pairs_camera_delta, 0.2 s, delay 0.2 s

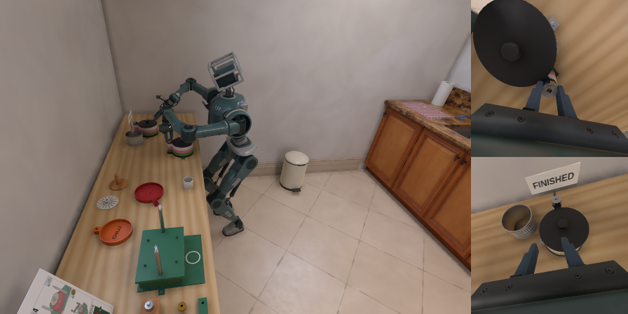R -596 -294 1877, -73 63 26, -18 -55 81, 46. L -449 -117 1708, -6 83 55, -68 37 -63, 27. Base. Camera 1769, 7 -83 -55

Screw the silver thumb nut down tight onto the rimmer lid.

R: position x=+0 y=+0 z=+0 | L: position x=+0 y=+0 z=+0 rotation rx=+2.5 ry=-32.9 rz=-21.1 grip=+14
